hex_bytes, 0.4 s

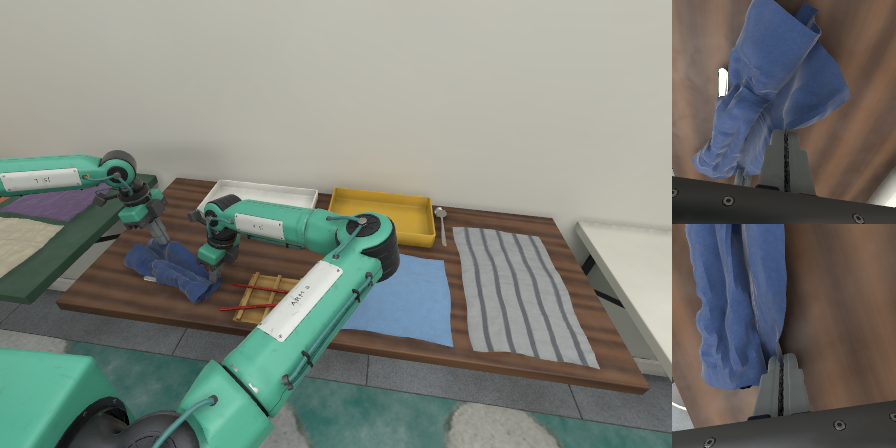R -291 682 629, -27 96 -5, 32 14 94, 2. L -434 616 698, 24 97 -4, 16 0 99, 2. Base. Camera 698, 2 62 78, 100 -4 0

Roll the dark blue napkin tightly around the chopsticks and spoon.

88B8C66B279F7F8724F8285483979F800800800F7F800800800
